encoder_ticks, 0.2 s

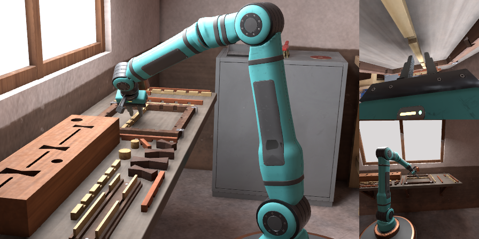R joints 31 7 111 -46 55 93, 571 -466 34, -10 -63 -77, 99 -16 0, 28. Camera 369 1407 546, 2 -96 -28, -100 -2 1
2406,2125,3312,1522,2673,3107,28

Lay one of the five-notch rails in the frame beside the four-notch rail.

2436,2109,3291,1543,2647,3010,28
